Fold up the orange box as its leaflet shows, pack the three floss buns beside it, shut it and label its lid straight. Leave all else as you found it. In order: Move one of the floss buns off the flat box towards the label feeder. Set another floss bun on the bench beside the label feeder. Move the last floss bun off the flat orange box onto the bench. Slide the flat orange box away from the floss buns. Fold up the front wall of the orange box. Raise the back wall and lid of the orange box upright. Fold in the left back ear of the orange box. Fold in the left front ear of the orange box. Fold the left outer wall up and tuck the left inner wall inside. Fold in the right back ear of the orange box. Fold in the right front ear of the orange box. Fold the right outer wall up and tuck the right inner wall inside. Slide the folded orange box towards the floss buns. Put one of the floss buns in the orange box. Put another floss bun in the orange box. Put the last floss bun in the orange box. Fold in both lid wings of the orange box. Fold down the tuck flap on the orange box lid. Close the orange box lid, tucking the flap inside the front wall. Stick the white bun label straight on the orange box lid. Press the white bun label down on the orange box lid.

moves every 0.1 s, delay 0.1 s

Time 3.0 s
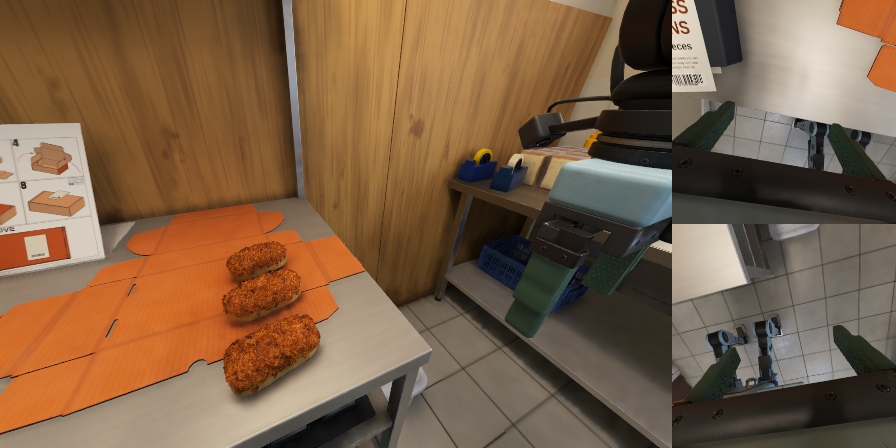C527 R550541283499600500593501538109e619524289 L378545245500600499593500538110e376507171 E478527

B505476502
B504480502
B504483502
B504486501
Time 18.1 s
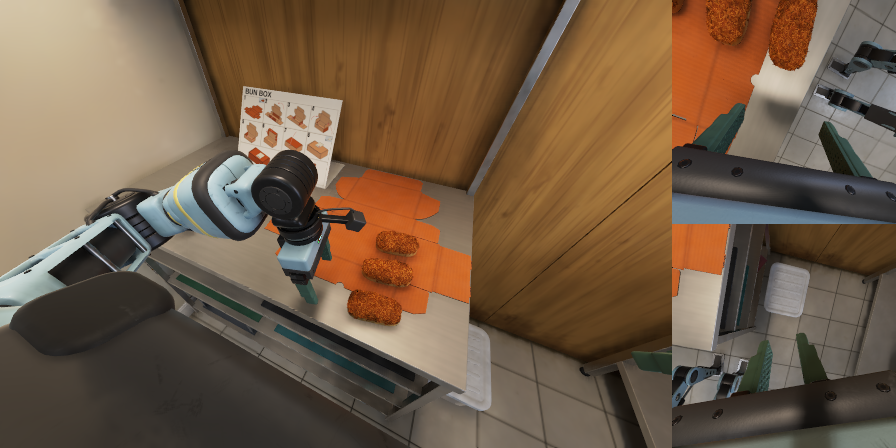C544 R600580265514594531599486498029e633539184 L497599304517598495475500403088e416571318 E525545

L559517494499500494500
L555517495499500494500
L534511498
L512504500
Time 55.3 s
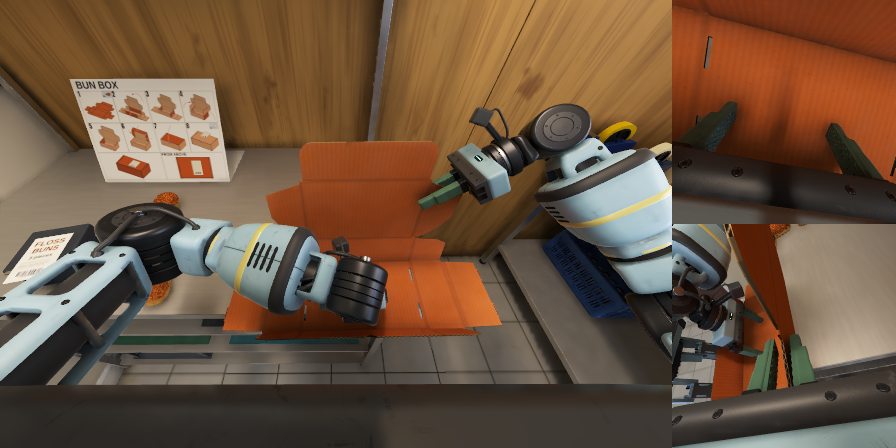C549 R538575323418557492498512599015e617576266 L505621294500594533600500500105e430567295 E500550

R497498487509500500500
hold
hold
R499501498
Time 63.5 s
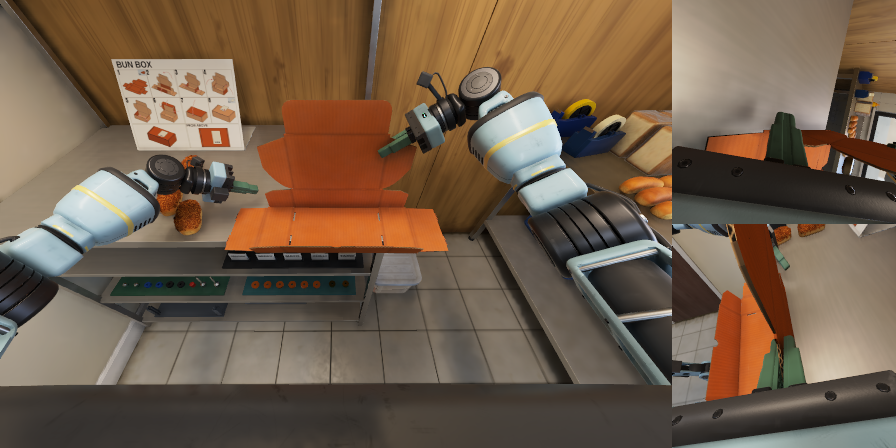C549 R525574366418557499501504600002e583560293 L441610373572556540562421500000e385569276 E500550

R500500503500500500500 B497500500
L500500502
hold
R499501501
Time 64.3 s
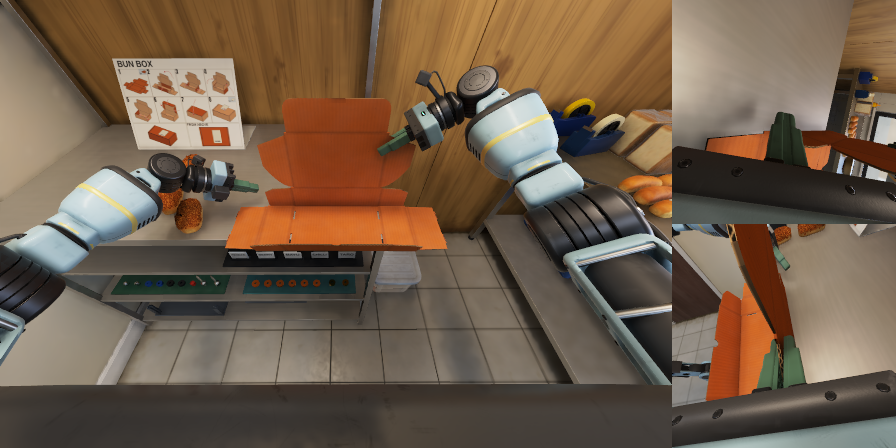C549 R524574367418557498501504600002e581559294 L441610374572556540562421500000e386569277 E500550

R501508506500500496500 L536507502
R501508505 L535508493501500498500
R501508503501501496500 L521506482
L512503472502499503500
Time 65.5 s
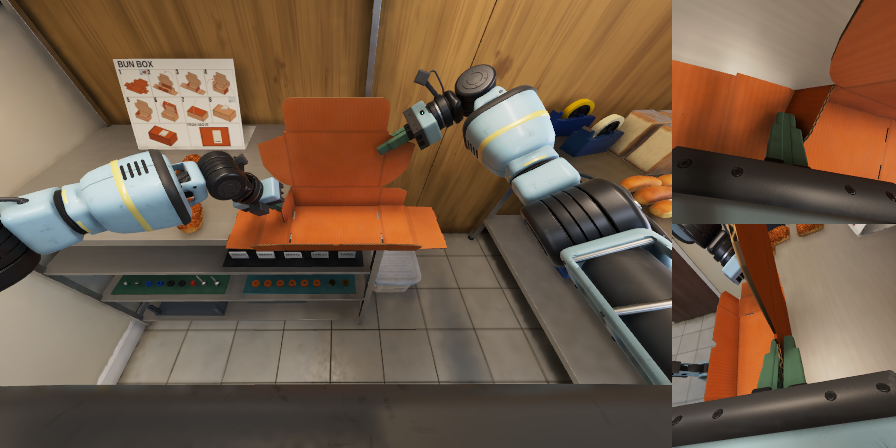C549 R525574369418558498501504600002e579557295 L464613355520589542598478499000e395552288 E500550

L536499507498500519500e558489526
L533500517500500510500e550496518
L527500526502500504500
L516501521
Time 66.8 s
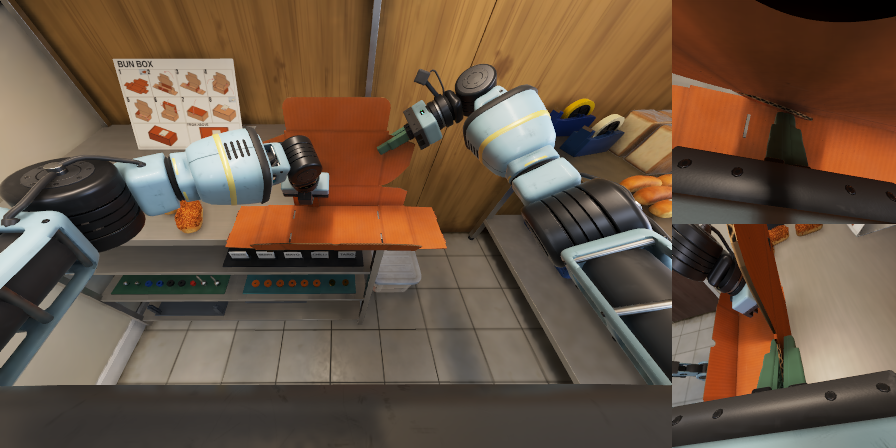C549 R525574369419558499501503600002e580557295 L480613363497591542600503499000e419550297 E500550

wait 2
L494479489500500499500
L488459476499500497510
L485458464e463476490
L485472456499500498528e464481488
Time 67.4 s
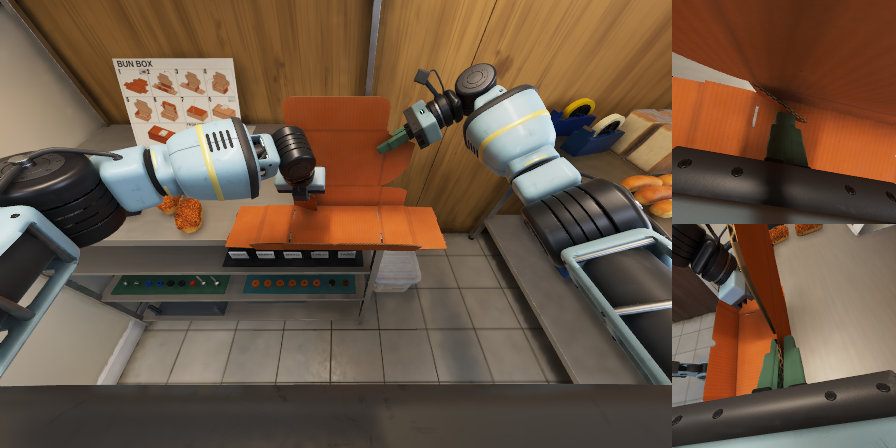C549 R525575369419558499501503600002e580557295 L476601354500591542600501499010e409543295 E500550

L485485449e465488486
L484495444499500500522e467495485
L484498441e469497484
L484499440500500501521e473499485
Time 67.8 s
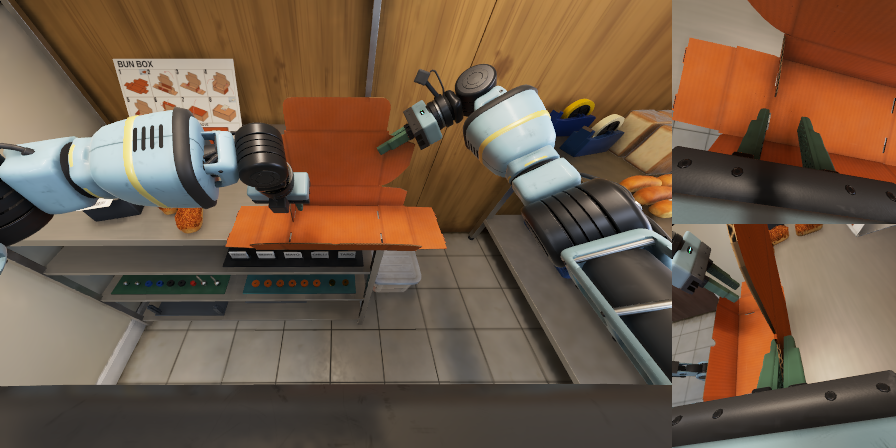C549 R525574369419558499501503600002e580557295 L470596334501591542600499499046e394540288 E500550

L485500442e477499486
L486506451500500500500e480503487
L490520474502500500500e488511492
L493536497504500501500e496521497
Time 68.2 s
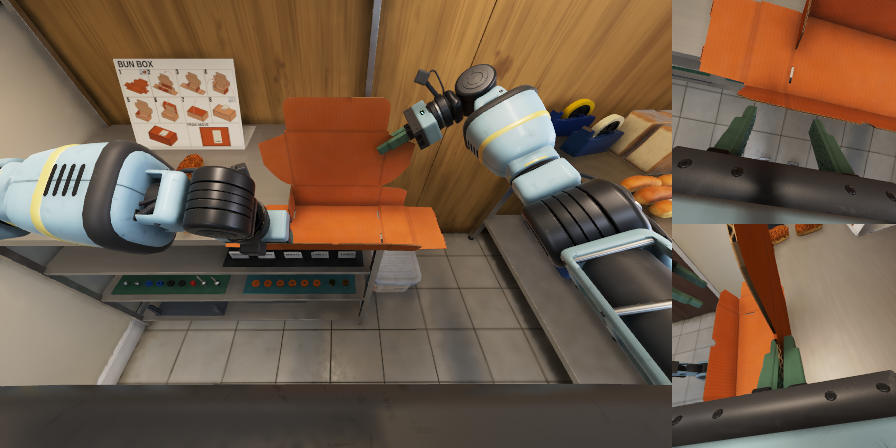C549 R525575369419558499501503600002e580557295 L463599311501590544600500499063e386542284 E500550

L496542512503500501500e499524499
L498538518500502501500e502518500
L498522522489505502500
L499503525478510503505
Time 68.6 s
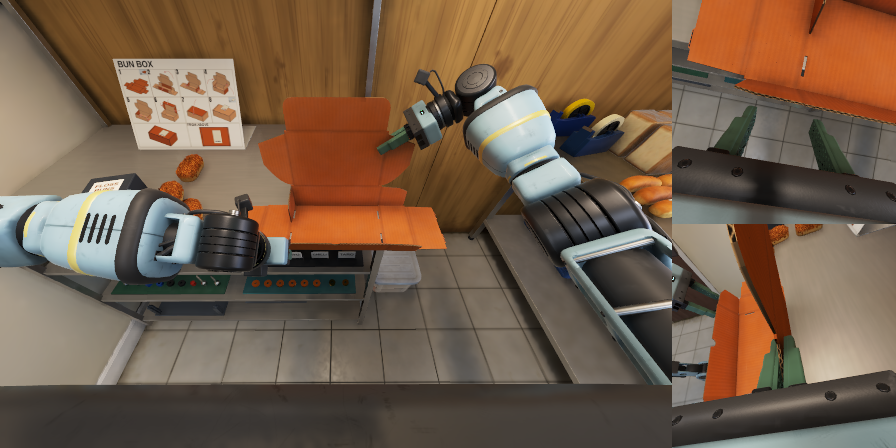C549 R525575369419558499501503600002e580557295 L462614316500590544600501496063e387548284 E500550

L502493524476517503500
L503494520480524503506
L503497516486529503500
L505498514491531503500
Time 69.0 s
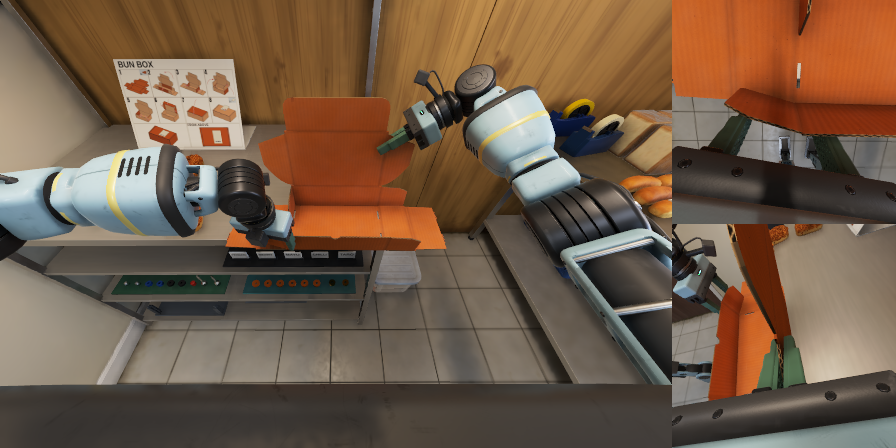C549 R525575369419558499501503600002e580557295 L463612326503599514595502468070e393545287 E500550

L507499512495533503500
L510500511498533503496e514497508
L512500508501533503500e513496507
L514500506502534503489e513497506
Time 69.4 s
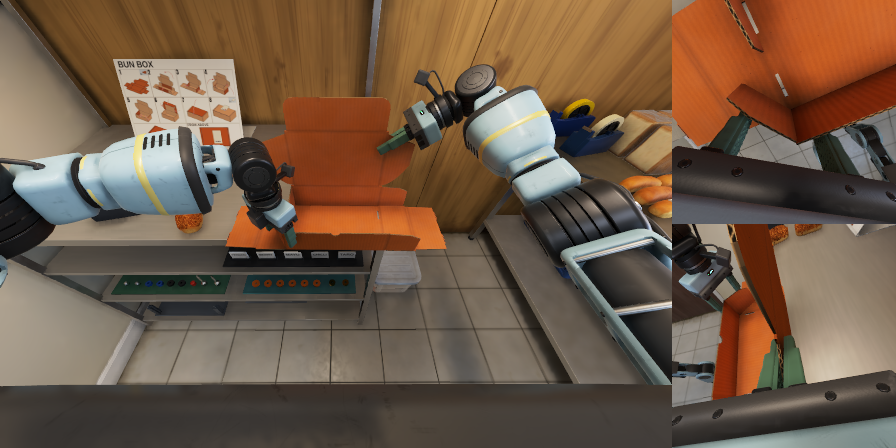C549 R525574369419558499501503600002e580557295 L466611330503600505569502428065e399543291 E500550

L515500504503533503500e512497505
L517500501504533503481
L518500497505533504500
L520500494505533505469
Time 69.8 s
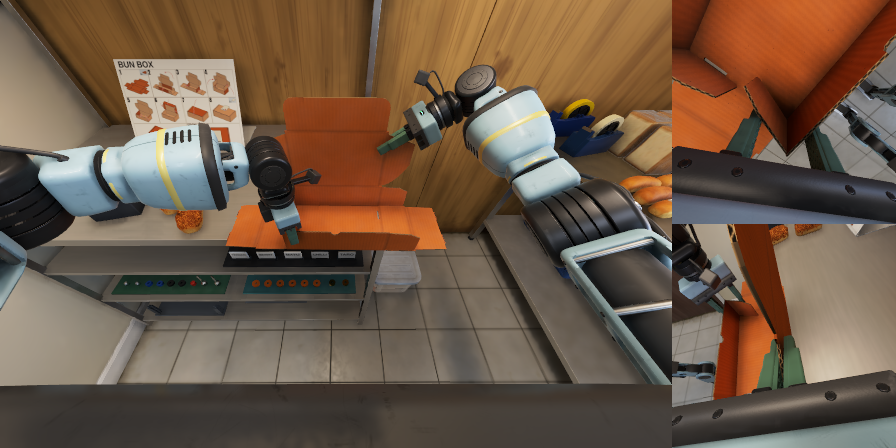C549 R525575369419558499501503600002e580557295 L473611331501600509520509403036e404543293 E500550

L518502489503533505500
L515502488502530505500e510495504
L509502492501519503500
L504499497501505500533
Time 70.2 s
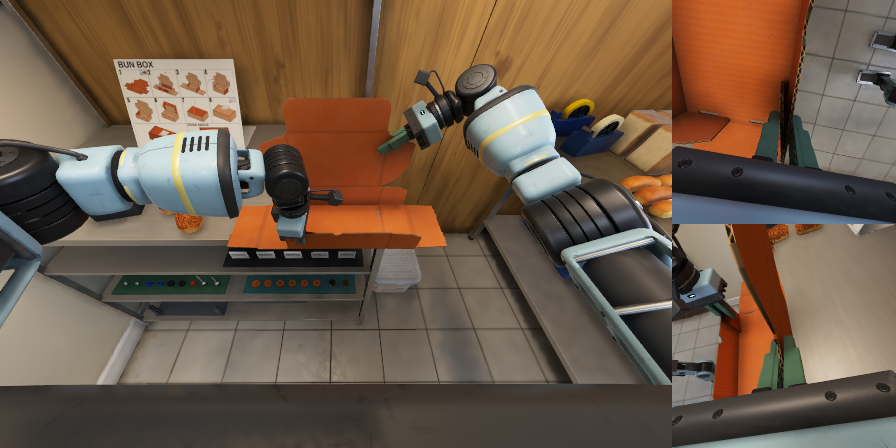C549 R525574369419559499501502600002e580557295 L478611326499599513482512402014e408541295 E500550

L497489501505486496500
L489477502510470492540
L482468496512468491530
L479466488512471491529
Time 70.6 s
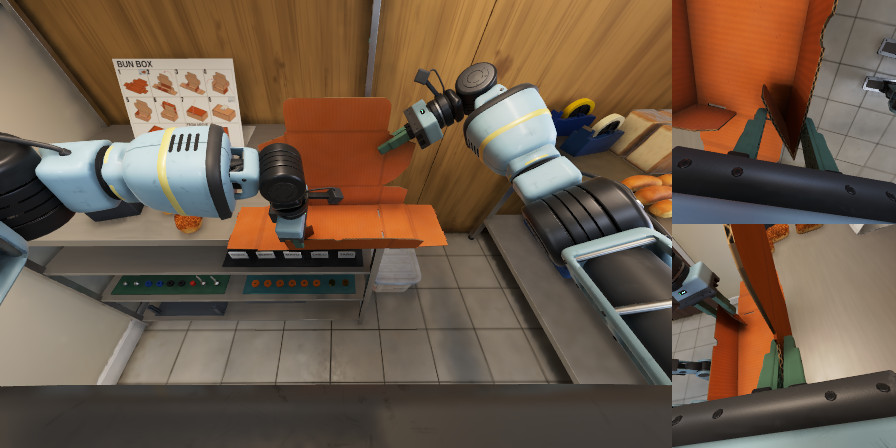C549 R525574369419559499501503600002e579557295 L476604326501597523509522403054e400538291 E500550

L475476485510468489500e467491482
L469490485506462486514e464501479
L465497486504458484500e465506477
L466499487503458484510e466508476
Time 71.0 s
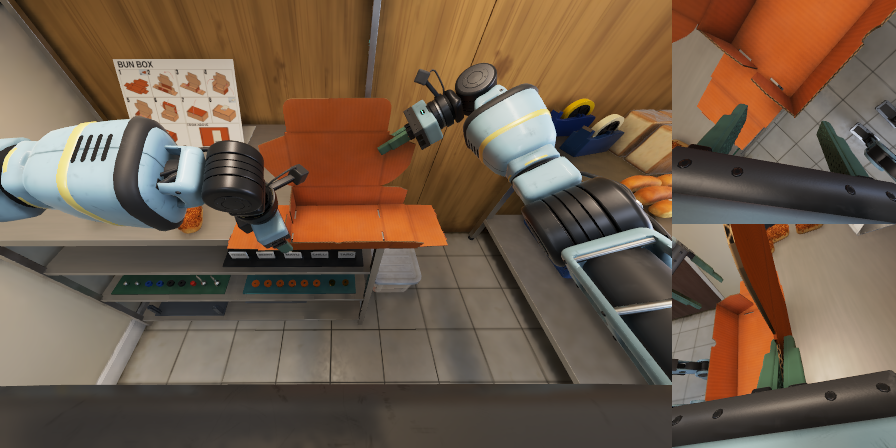C549 R525575369419559499501502600002e580557295 L462596319503593537565527429090e386537283 E500550

L469500488503459483500e468509475
L472504488501461481500e472512474
L479511491498463476500e472516471
L486517495495467472500
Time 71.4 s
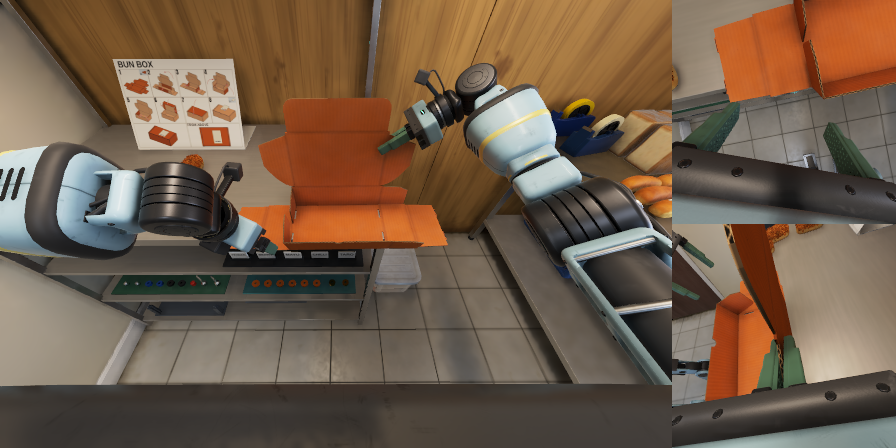C549 R525575369419559499501503600002e579557295 L451596314505591541596507473099e373542271 E500550

L489520497494469469500
L490521497494468469500
L490520497495468469500
L490519498495469469500
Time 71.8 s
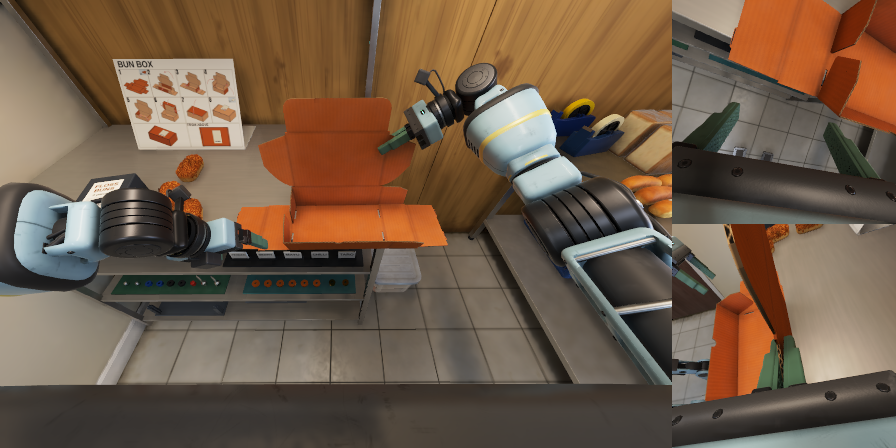C549 R525575369419559499501503600002e580557295 L447606312529586541587459526099e362551256 E500550

L489520498494469469500
L490519499495469469500
L490518499495470470500
L490517499495472471500
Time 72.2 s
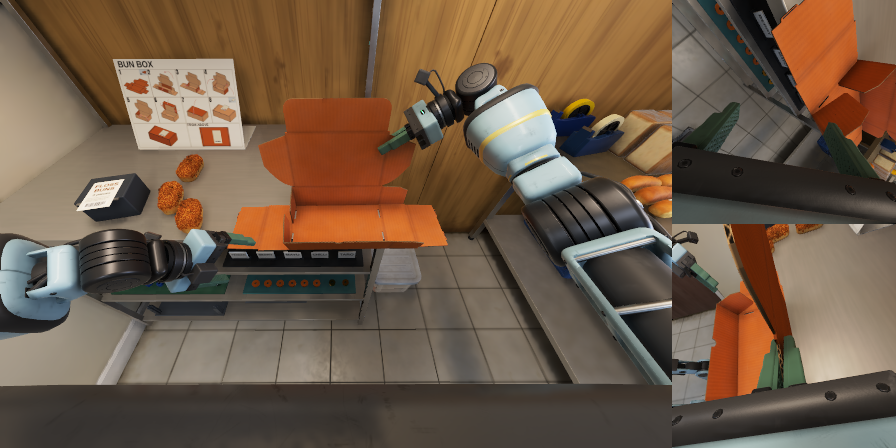C549 R525575369419559499501503600002e580557295 L443613312543575550547434559099e356555241 E500550

L492513499496480479500
L495507499498488488500
L498503500499493494500
L499503500499495495500
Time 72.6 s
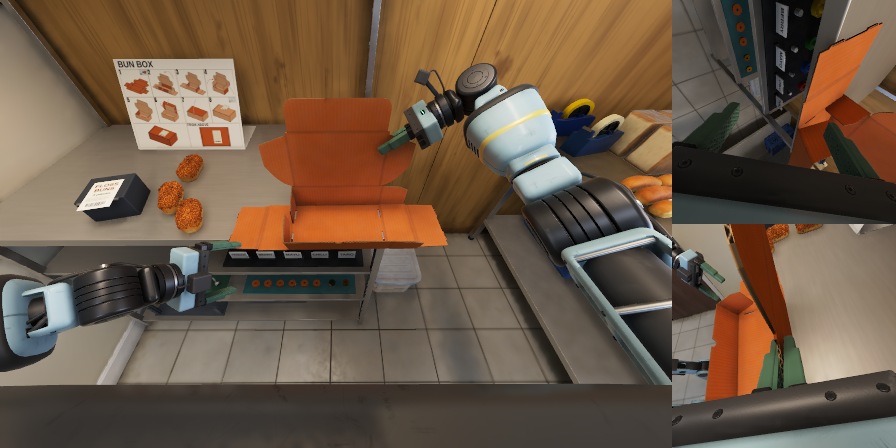C549 R525575369419559499501503600002e580557295 L440617311548566558511429570099e355556236 E500550

L498504501499496495500
L497504501499495495500
L498504500499495495500
L498503500499495495500
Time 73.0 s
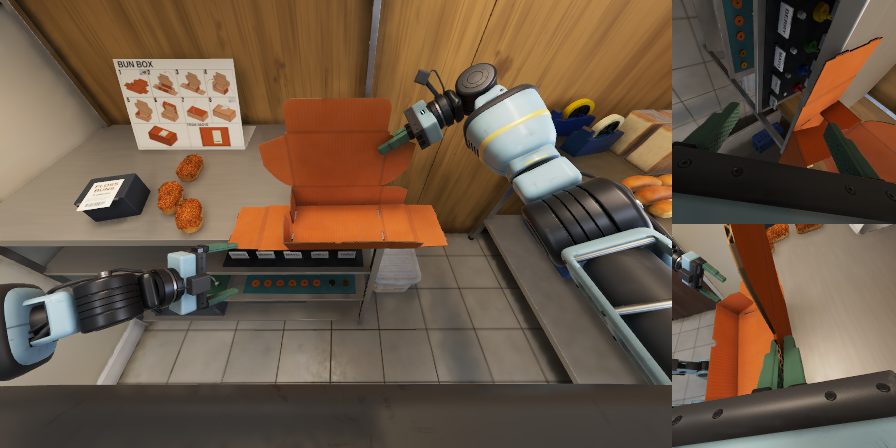C549 R525575369419559499501503600002e579557295 L439618311548563561501430572099e355557234 E500550

L497503501499495495500
L498503501499495495500
L499504500499495495500
L498504500499495495500e501512491
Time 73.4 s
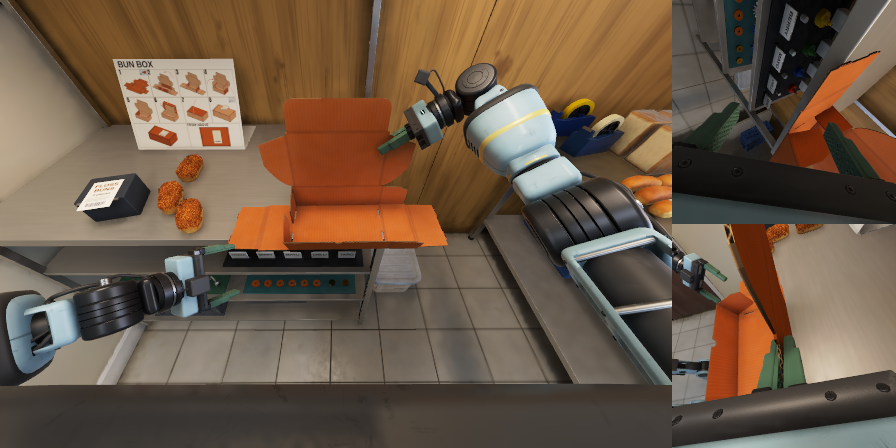C549 R525575369419559499501503600002e579557295 L439620311548560564489432572099e355558233 E500550

L497507501499495495500e502520486
L497515500499494495500e504526485
L498519501499494495500e506527486
L498520501499494495500e507527486
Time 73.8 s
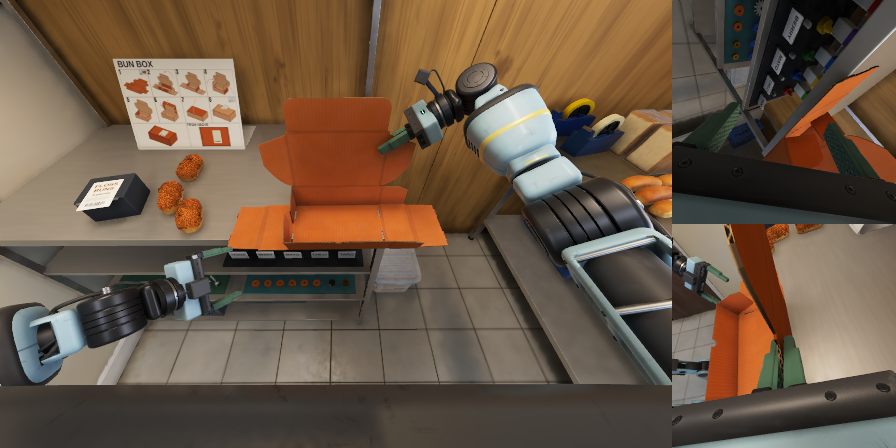C549 R525574369419559499501503600002e580557295 L438624311547557567478434572099e356568227 E500550

L498525500499495496500e510529485
L501538500e515538485
L502541501e518537487
L501526500e511522492
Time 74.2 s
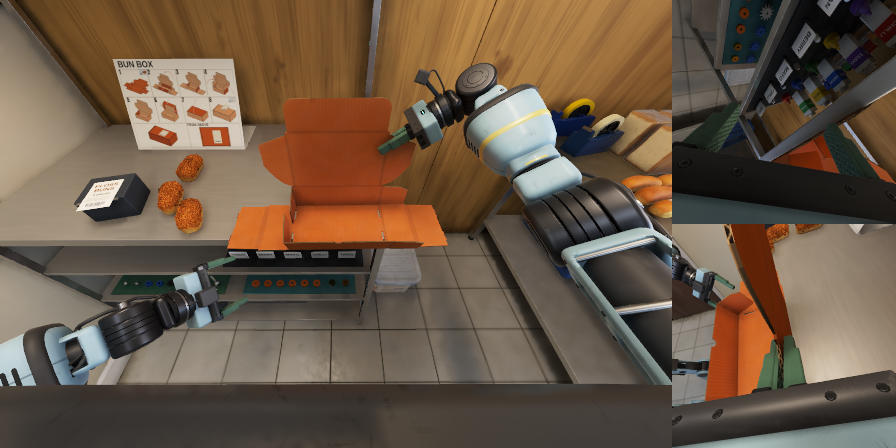C549 R525574369419559499501503600002e580557295 L438639311547556568472436572099e362583221 E500550

L500507501500500500500
hold
hold
hold
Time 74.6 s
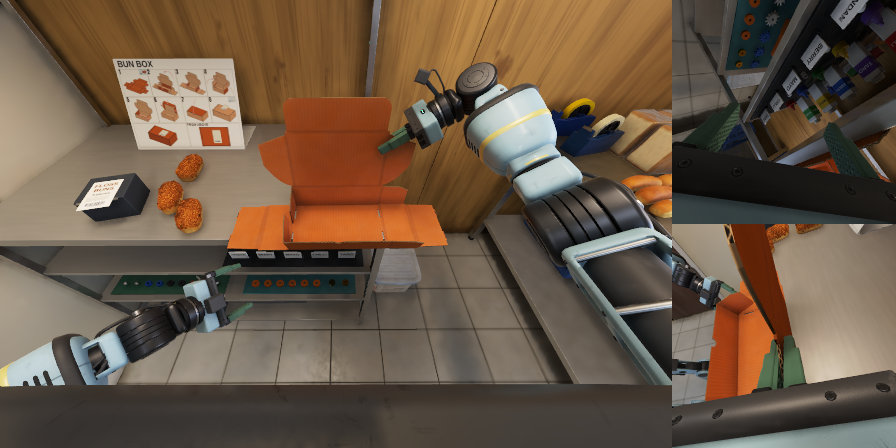C549 R525574369419559499501503600002e580557295 L438640312547556568472436571099e363584221 E500550

hold
L499500500
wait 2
L500500501
hold
L500500502
R499508504499500497500 L503501515500499500500e507511506
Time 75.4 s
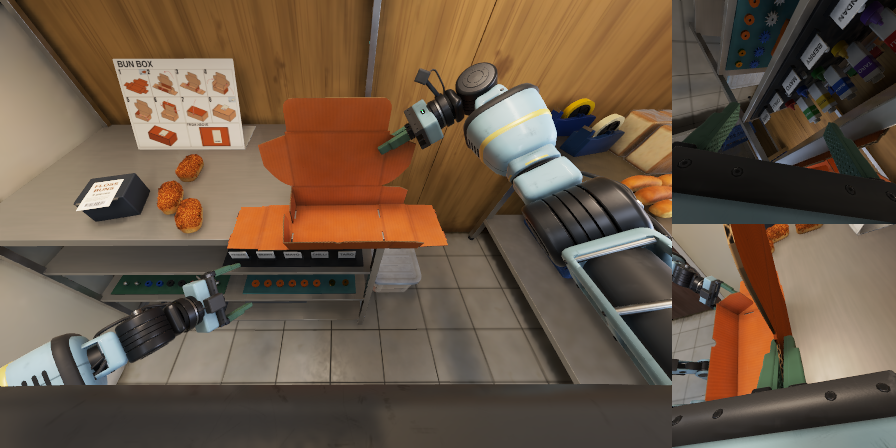C549 R525574369419559499501503600002e580557295 L438640312547556568472436571099e363584221 E500550

R500508507499499496500 L506501531500498500503e517523513
R501508506 L507492532500498500500e516522512
L506478521e508510509
R501508501 L505467511499499499500e498496510
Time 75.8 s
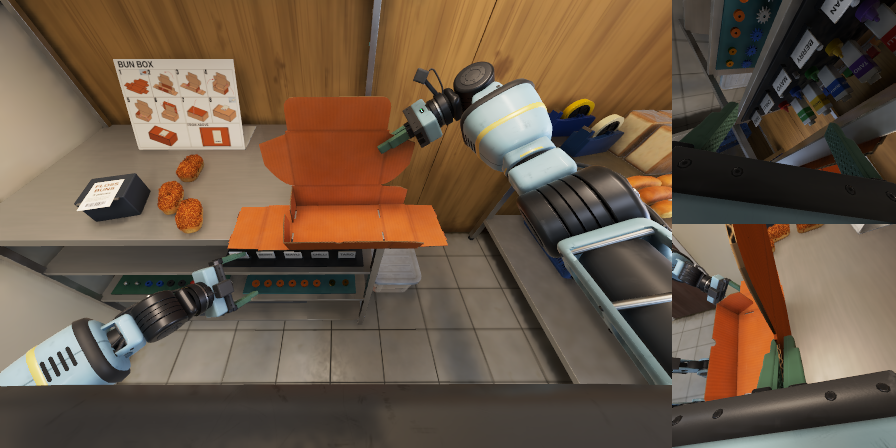C549 R525574370419559497499504600002e576553296 L440636322545556569471436571102e368591225 E500550

L505460509496499498494e493486515
L507460510492500496500
L510460512489500494505
L516463512491501495500
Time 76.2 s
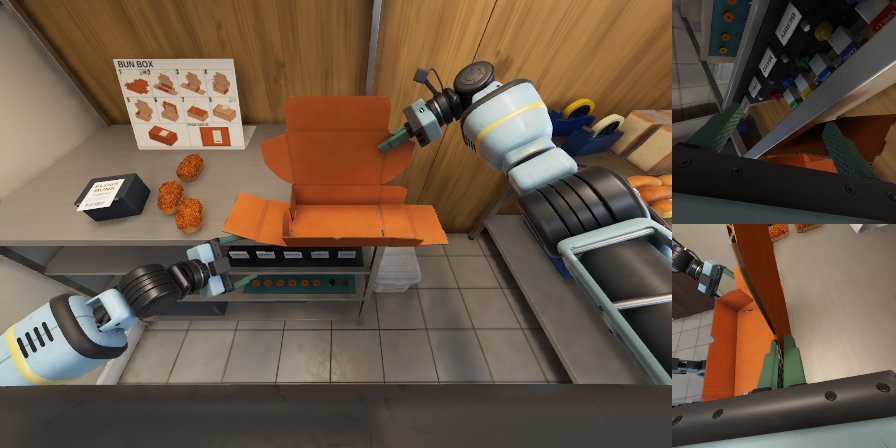C549 R525575371420559499501503600002e576554296 L443619326548561564467445577096e366585234 E500550

L523466511495501498508
L530470507496502499500
L535474504495502499510
L536480502494499501500e524509535
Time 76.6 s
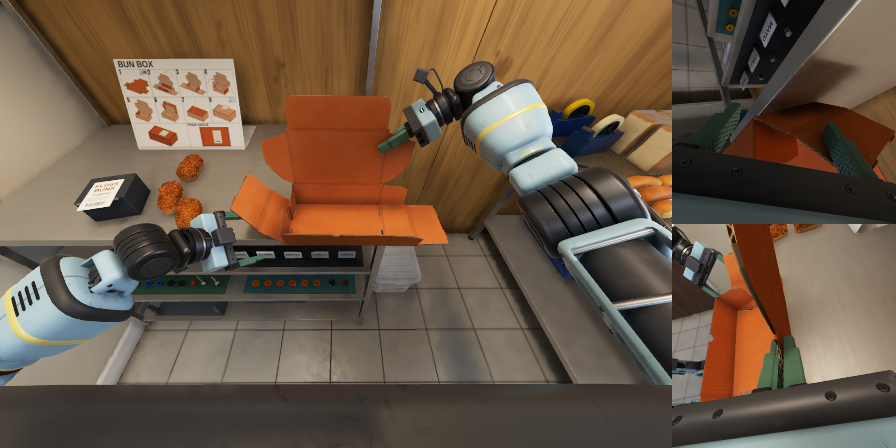C549 R525575371420559498500503600002e576553296 L453607329550563559468451581106e373588246 E500550

L536485501493495504488
L530490503498493506500e534515530
L521495506504492506476e533521516
L512498510510492505500e529525502
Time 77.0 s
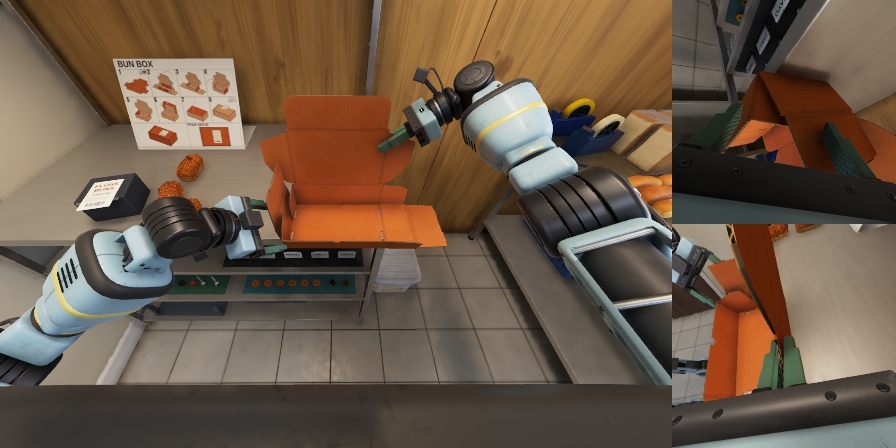C549 R525575371420560498500503600002e576553296 L467601330540569561464451579080e386594258 E500550

L507500512514493504500e524525493
L503500509511496502500e515517492
L501501504505498501500
hold
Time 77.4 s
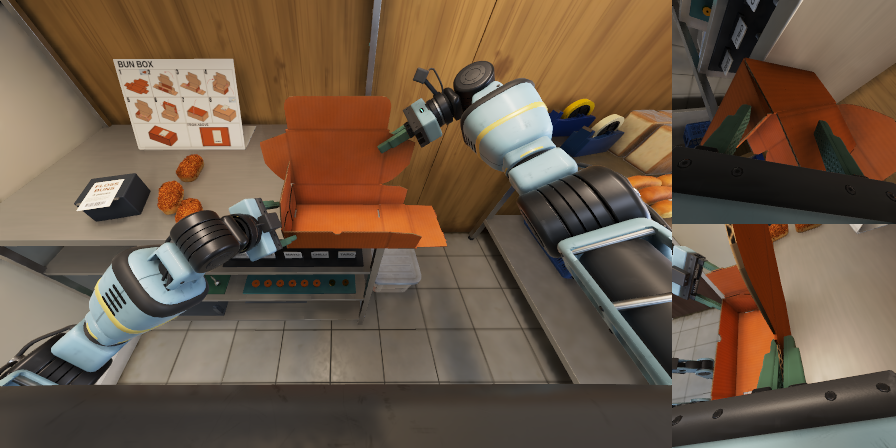C549 R525575371420560498500503600002e576553296 L469600333534561572460440569076e393601256 E500550

hold
L502500502501506504500e503502499
L503500503503512509500e502500501
L504499503505515511500
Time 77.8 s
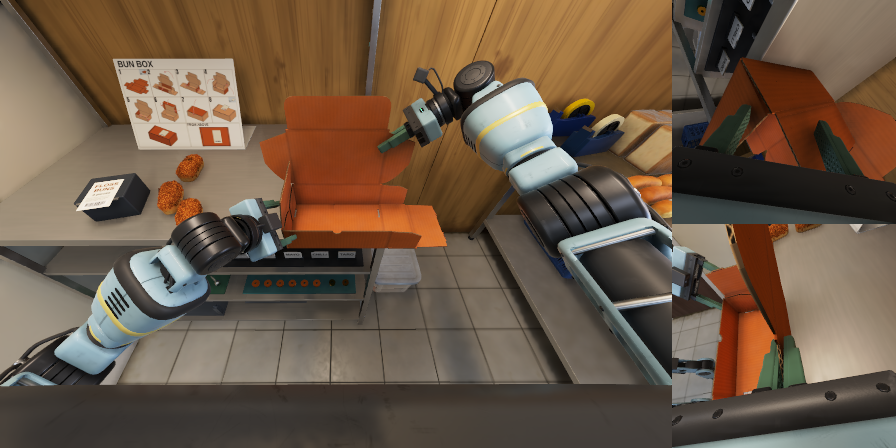C549 R525575371420560498500503600002e576553296 L470600334535561571467437570076e394602256 E500550

L505499503505515511500
L505499503503515512500
L505500502500514512500
L505501502498514512500
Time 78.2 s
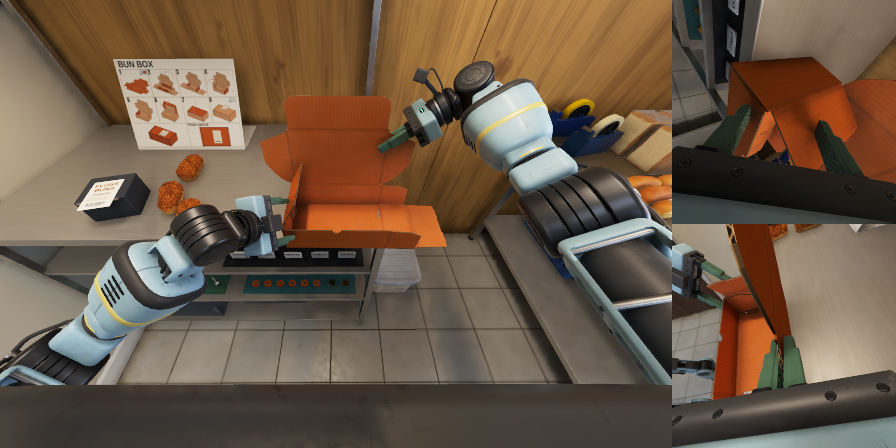C549 R525575371420560499500503600002e576554296 L472599334539564566497430571076e391597261 E500550

L506502501497514513500
L506502501497514513500
L506502501496514513503
L505503501495512514500
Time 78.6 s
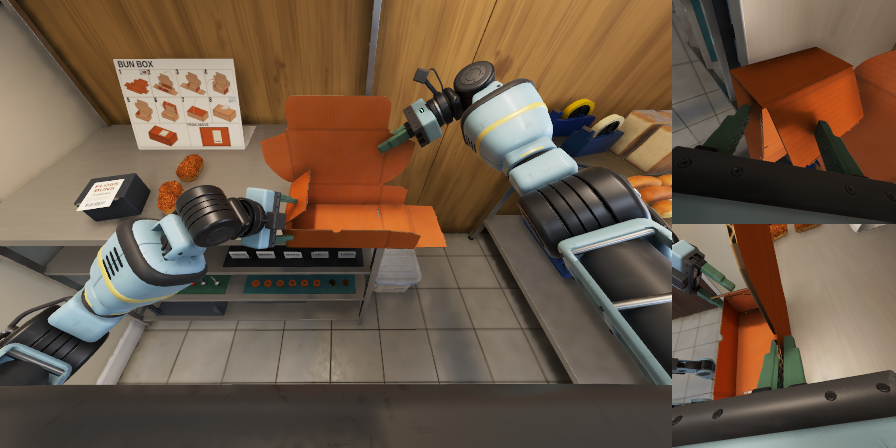C549 R525575371420560499500503600002e576554296 L473600334539573556521434572076e392591268 E500550

L505503501494510515500
L505504500493510515500e513482523
L504504500492510515500
L503504500492510516500
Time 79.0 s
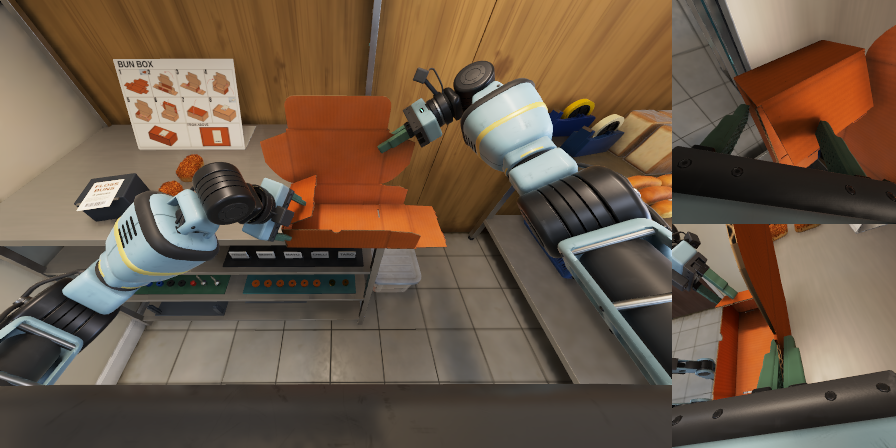C549 R525575371420560498500503600002e576553296 L475601334529585544545447572079e397584277 E500550

L503504501493509514500
L502503501496506509500
hold
hold
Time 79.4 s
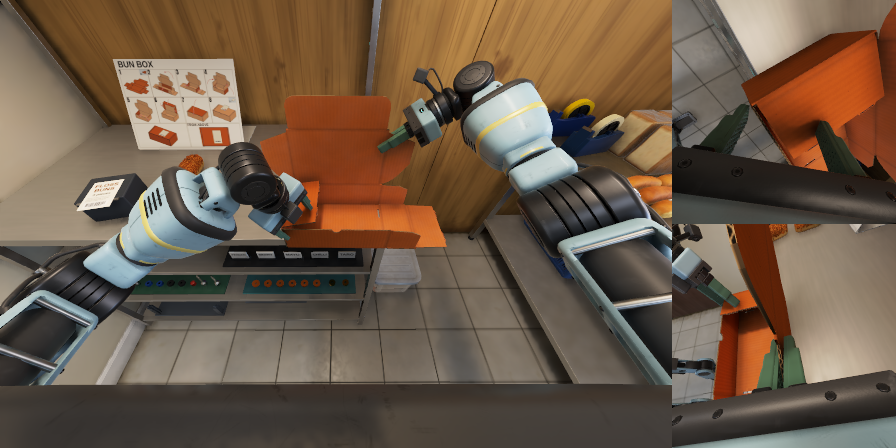C549 R525575371420560498500503600002e576553296 L476602334518592535560461570079e402580282 E500550

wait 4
L500502501
hold
hold
L500505502494506504505
L499509503487511508506
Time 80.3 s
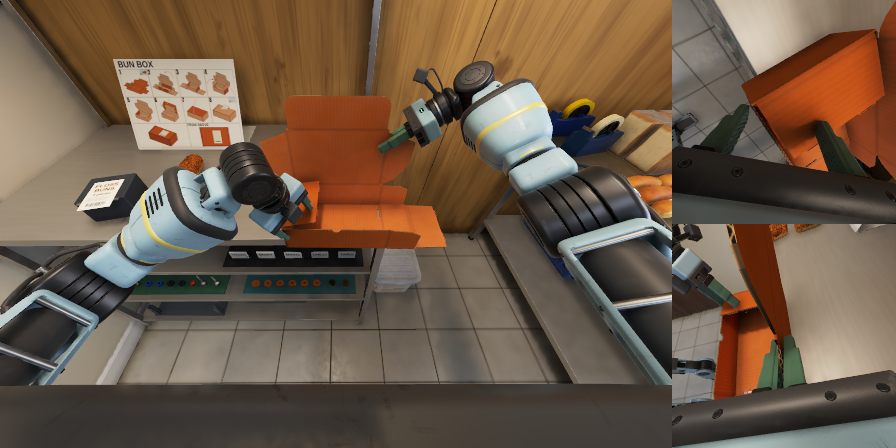C549 R525575371420560499500503600002e576554296 L476603334518593531563465570083e403580283 E500550

L498511504485513511500
L497511503486512512496
L497513503487509512500e518483514
R500508500 L496516503488505510482e515482513
